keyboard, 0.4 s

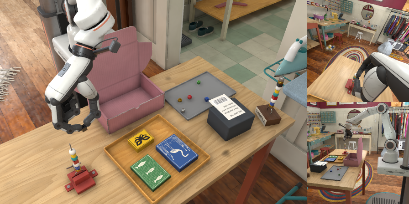R -193 576 510, 21 94 -27, -80 1 -60, 0, tips 24 49 155, 26 78 157, 9 63 93, -14 59 83, -31 58 75. Base. Camera 782, 0 68 73, 100 0 0

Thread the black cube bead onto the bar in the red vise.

> a30 f5 s32
